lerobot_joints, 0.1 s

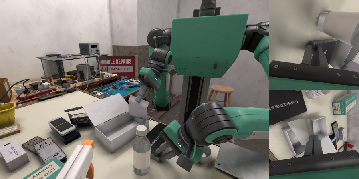R joints 9 -9 -15 141 -32 -112 104, 473 -214 149, 61 -25 -75, 70 -28 66, 2. L joints 53 12 -62 79 -102 76 37, 588 -91 25, -16 -56 -81, -23 -78 58, 15. Torso joints 562. Camera 934 -33 376, -86 -38 -35, -40 92 -2
{"right_j1.pos": 8.8, "right_j2.pos": -8.6, "right_j3.pos": -15.2, "right_j4.pos": 141.2, "right_j5.pos": -31.7, "right_j6.pos": -112.0, "right_j7.pos": 103.8, "right_grip.pos": 1, "left_j1.pos": 53.5, "left_j2.pos": 12.1, "left_j3.pos": -61.7, "left_j4.pos": 79.3, "left_j5.pos": -101.7, "left_j6.pos": 76.5, "left_j7.pos": 37.3, "left_grip.pos": 14, "t1.pos": 562.5}

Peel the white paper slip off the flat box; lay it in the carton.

{"right_j1.pos": 10.7, "right_j2.pos": -8.1, "right_j3.pos": -8.6, "right_j4.pos": 141.0, "right_j5.pos": -28.0, "right_j6.pos": -111.5, "right_j7.pos": 99.7, "right_grip.pos": 0, "left_j1.pos": 53.5, "left_j2.pos": 12.1, "left_j3.pos": -61.8, "left_j4.pos": 79.2, "left_j5.pos": -101.9, "left_j6.pos": 76.5, "left_j7.pos": 37.5, "left_grip.pos": 9, "t1.pos": 561.2}
